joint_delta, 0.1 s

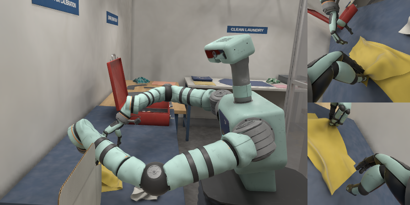R joints 87 59 -70 104 83 -70 67, 578 -115 61, 0 0 -100, 91 41 0, 42, tips 13 12 104, 18 67 105, 3 67 105. L joints 73 32 -32 66 118 -103 -20, 603 81 47, 0 -1 -100, -1 100 -1, 0, tips 13 -31 105, 17 -44 106, 4 -40 106. Torso joints 188. Base. Camera 356 1011 528, 4 -97 -23, -100 -5 4

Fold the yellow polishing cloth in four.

R494467489466461493545499t500500500i500500500m500500500 Lt501484494i499510496m500506497 B500500500
